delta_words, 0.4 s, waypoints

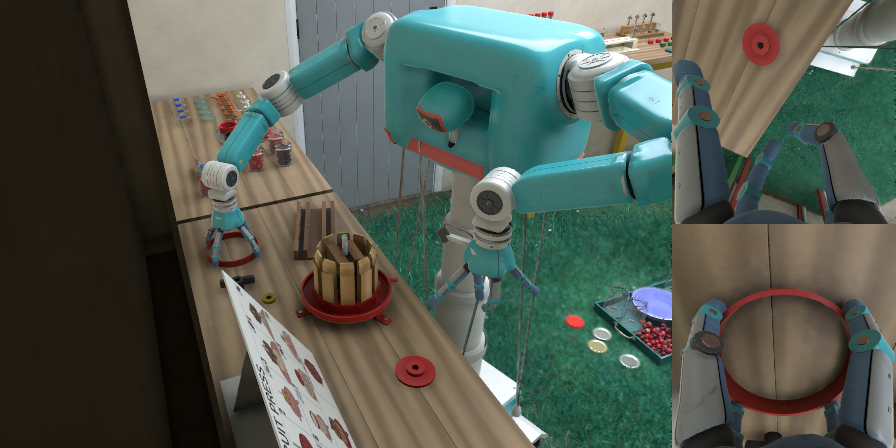R -304 832 1217, 1 100 -1, 91 -1 -42, 126, tips 0 -76 121, 77 0 120, 0 77 120, -77 0 120. L 238 645 760, -1 100 -1, -14 1 99, 15, tips 0 14 123, 93 0 111, 0 -14 123, -93 0 111. Base. Camera 1664, -2 53 85, 100 3 0

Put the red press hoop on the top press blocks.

R down 1 away 1 tipaway 0 close 3t500512504i478500507m500477507r522500507 L right 1 tipright 1 close 1i504500496m500501499r496500496 B500500500
